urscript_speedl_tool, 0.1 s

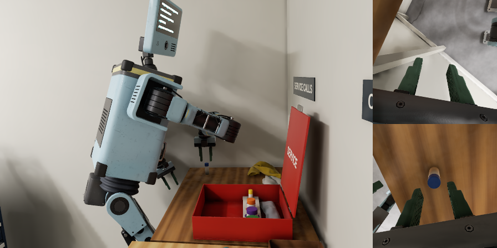R 79 436 1514, 1 100 1, 98 -1 -18, 39. L -112 578 1531, 41 91 -7, -90 39 -20, 39. Base. Camera 1285, -1 16 99, 100 6 0

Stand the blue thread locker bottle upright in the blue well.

speedl(in_tool([0.017, 0.002, 0.063, 0.00, 0.00, 0.00]), a=5) # right
rq_move(171) # right
speedl(in_tool([0.000, 0.000, 0.000, 0.00, 0.00, 0.00]), a=5) # left
rq_move(164) # left
set_base([0.000, 0.000, 0.00])
